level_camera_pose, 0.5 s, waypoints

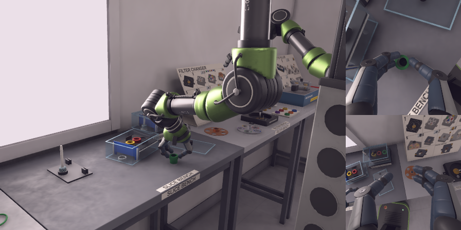R 245 147 1265, -46 74 50, 74 0 68, 43, tips 0 -31 146, 12 29 147, -12 29 147. L 25 444 1016, -3 86 51, 98 13 -18, 22, tips 0 20 144, 12 -15 145, -12 -23 147. Camera 478, 1 28 96, 100 -4 0
R561537566454574550574500568043t500500500i500500500m500500500 L506611504497586551598513482022t500500500i500500500m500500500

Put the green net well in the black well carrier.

Rt500500499 L501597509497586551598513482007t500494498i500501500m500511497
